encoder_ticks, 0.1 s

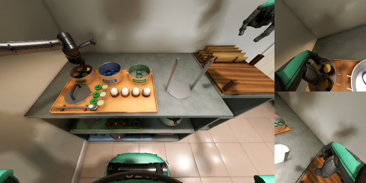R joints 105 73 -66 80 91 -82 -8, 557 -447 1099, 0 0 -100, 97 26 0, 29, tips 15 16 124, 15 77 125, 6 43 74, -10 40 66, -22 39 59. L joints 115 52 -118 91 55 -67 90, 640 337 891, 9 5 -99, -77 -63 -10, 38, tips 15 -20 124, 24 -74 125, 7 -74 125, -10 -40 66, -21 -39 59. Torso joints 205. Base. Head 0 42. Camera 157 -1 1245, 62 0 -79, 0 -100 0
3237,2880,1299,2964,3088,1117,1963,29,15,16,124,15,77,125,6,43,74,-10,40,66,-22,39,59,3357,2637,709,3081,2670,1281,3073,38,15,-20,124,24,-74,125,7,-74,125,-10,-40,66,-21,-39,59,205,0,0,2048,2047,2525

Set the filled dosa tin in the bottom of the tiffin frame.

3241,2879,1300,2963,3087,1114,1963,29,15,16,124,15,77,125,6,43,75,-10,40,66,-21,39,59,3405,2722,665,3184,2604,1348,3050,17,15,-31,124,24,-62,125,7,-63,125,-10,-40,66,-21,-39,59,203,0,0,2048,2047,2525
